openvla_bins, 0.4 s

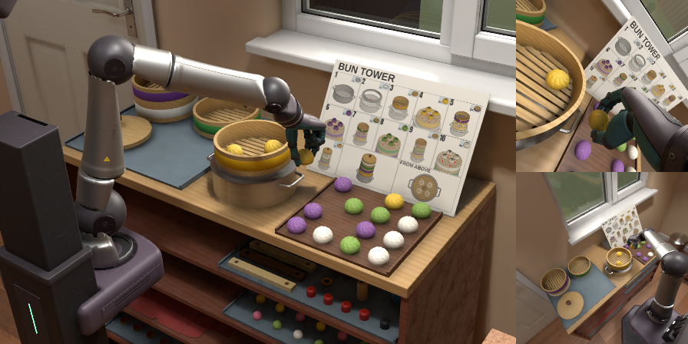R 111 -39 1804, 12 87 47, 59 -45 67, 37, tips 15 19 124, 24 72 125, 7 72 125, -10 41 59, -22 40 54. Base. Camera 1045, -5 -85 -52

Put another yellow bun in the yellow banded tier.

90 106 128 130 176 159 60 128 128 128 128 128 128 128 128 128 128 128 128 128 128 128 128 128 128
